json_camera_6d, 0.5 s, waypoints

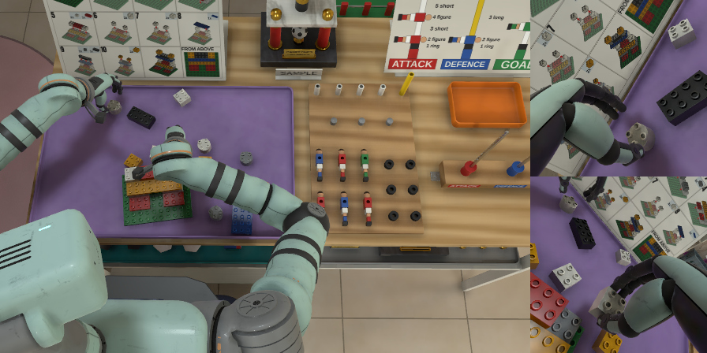R -200 -59 1156, -2 34 94, -7 -94 33, 27, tips 13 19 104, 20 58 106, 5 59 105. L -378 -189 1234, 1 35 94, -35 88 -32, 44, tips 13 -11 104, 20 -68 106, 5 -68 105. Base. Camera 1949, 0 -35 -94
{"right": {"position": [-0.200, -0.059, 1.156], "rotation": [-0.997, 0.063, -0.043, -0.073, -0.939, 0.335], "gripper": 0.027, "thumb": [0.013, 0.019, 0.104], "index": [0.020, 0.058, 0.106], "middle": [0.005, 0.059, 0.105]}, "left": {"position": [-0.378, -0.189, 1.234], "rotation": [0.936, 0.328, -0.126, -0.352, 0.879, -0.322], "gripper": 0.044, "thumb": [0.013, -0.011, 0.104], "index": [0.020, -0.068, 0.106], "middle": [0.005, -0.068, 0.105]}, "base": [0.000, 0.000, 0.000]}

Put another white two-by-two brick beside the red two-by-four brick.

{"right": {"position": [-0.214, -0.029, 1.172], "rotation": [-0.997, 0.064, -0.041, -0.074, -0.936, 0.343], "gripper": 0.012, "thumb": [0.014, 0.036, 0.100], "index": [0.019, 0.049, 0.103], "middle": [0.005, 0.052, 0.103]}, "left": {"position": [-0.378, -0.189, 1.234], "rotation": [0.936, 0.328, -0.126, -0.352, 0.879, -0.322], "gripper": 0.044, "thumb": [0.013, -0.011, 0.104], "index": [0.020, -0.068, 0.106], "middle": [0.005, -0.068, 0.105]}, "base": [0.000, 0.000, 0.000]}
